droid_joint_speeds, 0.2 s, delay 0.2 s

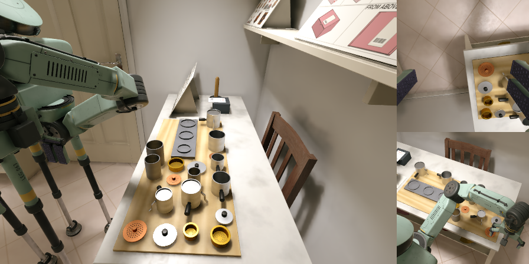R joints 0 116 60 93 -120 -115 -106, 486 -344 290, 0 0 -100, 0 100 0, 120. Torso joints 557. Base. Camera 841 -566 584, -13 85 -52, 99 17 3

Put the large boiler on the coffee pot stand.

[-0.01, -0.01, -0.01, 0.01, 0.00, 0.00, 0.00, 0.00, 0.000, 0.053, 0.083, 0.00]
